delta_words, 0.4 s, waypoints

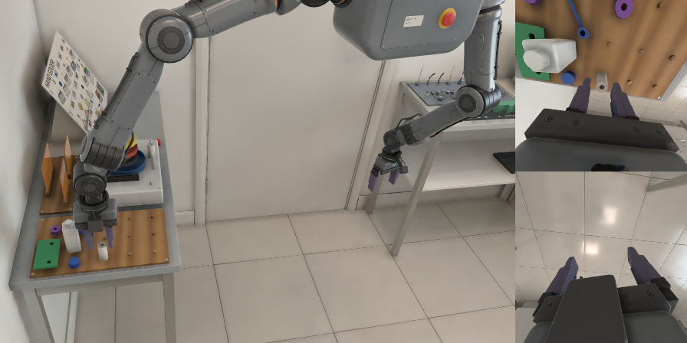R 565 1107 1416, 0 100 0, 87 0 49, 94. L -322 910 851, 0 100 0, 97 0 23, 38. Base. Camera 1777, 5 61 79, 100 -8 0

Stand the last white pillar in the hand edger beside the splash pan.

R right 0 L down 16 cw 1 B500500500
